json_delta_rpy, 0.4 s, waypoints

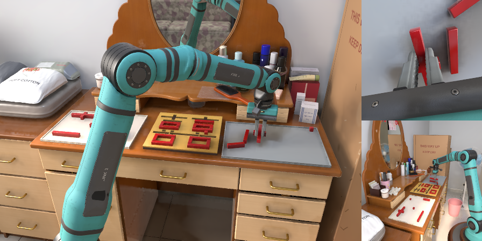R 553 -576 50, 0 0 -100, 15 99 0, 13. Camera -555 -416 696, 87 12 -48, 13 -99 -2

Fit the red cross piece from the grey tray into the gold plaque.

{"arm": {"position": {"x": 45.6, "y": 72.1, "z": 41.2}, "rotation": {"roll": 0.0, "pitch": -0.3, "yaw": -24.5}, "grip": 0.00}}
